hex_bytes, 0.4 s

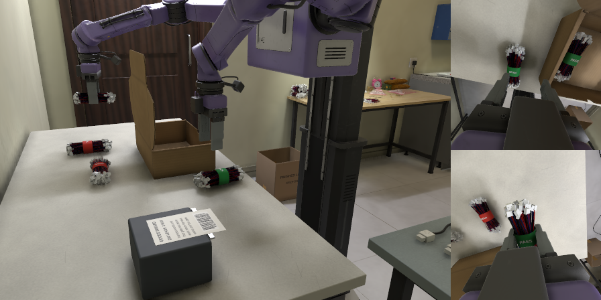R -452 229 1181, -1 100 0, -20 0 98, 39. L -37 269 838, -1 100 1, -44 -1 90, 67. Base. Camera 379, 0 33 94, 100 0 0

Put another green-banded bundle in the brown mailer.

30093C87A7FD81076AA9779571C81C80C8017D6489800800800
